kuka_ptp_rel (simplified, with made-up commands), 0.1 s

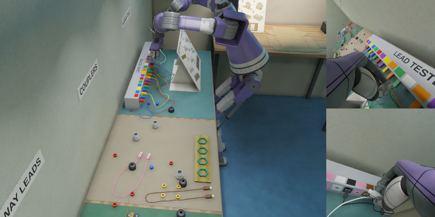R joints 112 60 -85 131 52 -92 88, 475 -206 195, 1 -1 -100, 95 -33 1, 8, tips 16 34 124, 23 57 125, 7 57 126, -10 43 56. L joints 127 11 -116 94 85 -102 159, 493 76 127, 1 3 -100, -20 -98 -3, 8, tips 15 -36 125, 24 -58 126, 7 -58 126, -10 -43 56. Torso joints 426. Base. Camera 259 1702 966, 9 -79 -60, -99 -10 -1

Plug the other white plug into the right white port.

R: PTP_REL {A1 -0.47, A2 -1.75, A3 -0.89, A4 -1.05, A5 -0.18, A6 -4.28, A7 6.52}
R: GRIP(0.0)
L: PTP_REL {A1 -1.41, A2 -0.64, A3 -0.50, A4 -1.57, A5 -0.26, A6 0.59, A7 0.60}
L: GRIP(0.0)
